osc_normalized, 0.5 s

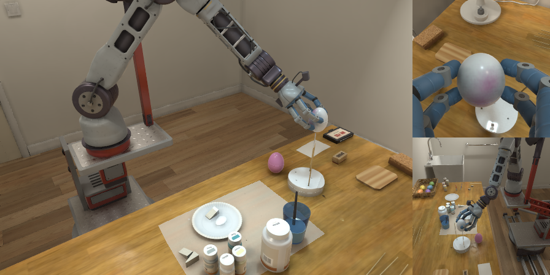R 753 561 1000, 71 37 -60, 47 -88 2, 42, tips 19 -29 146, 18 29 146, -18 30 146, -18 -30 146. Base. Camera 1319 -180 1460, -74 43 -51, 53 85 -5

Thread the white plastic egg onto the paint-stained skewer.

[0.001, -0.004, -0.166, 0.021, -0.024, -0.001, 0.56, 0.000, 0.000, 0.000, 0.000, 0.000, 0.006, 0.000, 0.000, 0.000, 0.000, 0.000, 0.000, 0.000, 0.000, 0.000]
